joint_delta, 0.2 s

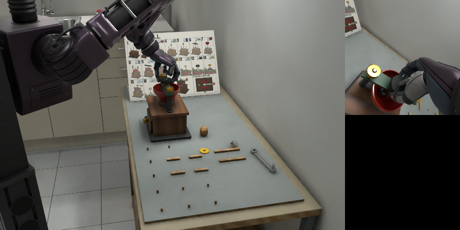R joints 124 15 -134 117 80 -74 139, 474 -87 212, 0 0 -100, 72 -69 0, 36, tips 13 13 104, 20 62 105, 5 61 105, -8 35 47, -18 35 43. Torso joints 688. Base. Camera -318 -889 656, 63 62 -46, 70 -72 0

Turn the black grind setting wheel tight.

R515582482570347611321505t500497500i500504500m501504500r500500500l500500500 B500500500
